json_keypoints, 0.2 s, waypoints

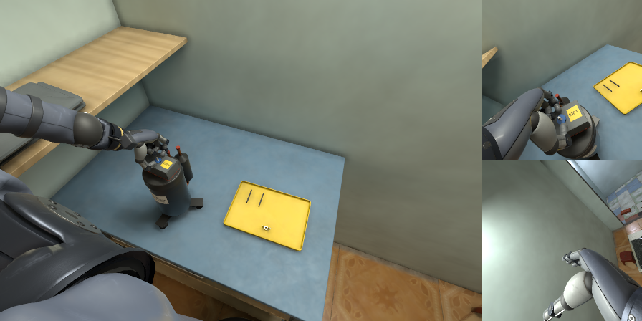R 428 -342 1634, 94 33 -6, 31 -93 -20, 96, tips 15 -12 123, 21 106 124, 4 106 125, -13 107 122, -28 104 102. L 366 465 1082, 2 -19 -98, -100 -8 0, 12, tips 17 -27 107, 17 -67 108, 6 -43 73, -10 -40 64, -21 -39 57. Base. Head 31 50. Camera 116 40 1599, 55 33 -76, 51 -86 0
{"right": {"points": [314.8, -381.8, 1640.8, 409.9, -288.6, 1645.8, 446.0, -396.2, 1622.1], "thumb": [14.9, -12.0, 123.1], "index": [21.1, 105.6, 124.2], "middle": [3.9, 106.3, 125.3], "ring": [-12.5, 106.7, 121.6], "little": [-28.1, 104.4, 102.2]}, "left": {"points": [363.5, 487.9, 1199.5, 349.7, 463.5, 1081.7, 382.1, 466.2, 1081.8], "thumb": [17.1, -27.4, 106.9], "index": [17.2, -66.5, 108.1], "middle": [6.5, -43.3, 73.5], "ring": [-9.8, -39.5, 63.6], "little": [-21.2, -39.2, 57.0]}, "base": [0.0, 0.0, 0.000], "head": [0.539, 0.869]}

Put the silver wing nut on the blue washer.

{"right": {"points": [314.7, -381.5, 1639.9, 409.8, -288.2, 1644.9, 445.9, -395.9, 1621.2]}, "left": {"points": [364.6, 483.3, 1224.0, 350.8, 459.7, 1106.1, 382.3, 462.3, 1106.1], "thumb": [17.2, -28.5, 107.8], "index": [17.2, -66.5, 108.0], "middle": [6.5, -43.4, 73.9], "ring": [-9.8, -39.5, 65.6], "little": [-20.8, -39.6, 59.0]}, "base": [0.0, 0.1, 0.000], "head": [0.537, 0.869]}
